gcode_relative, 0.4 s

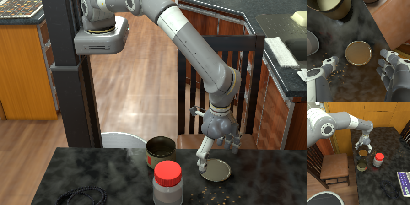R 518 -570 73, 1 1 -100, 64 77 2, 118, tips 0 -72 176, 30 70 178, 0 70 178, -30 70 178. Camera 380 -1390 804, -6 84 -54, 100 5 -3

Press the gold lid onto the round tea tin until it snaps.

G91 G1 X1.3 Y2.3 Z-38.1 A0.0 B0.0 C0.0 S119.1
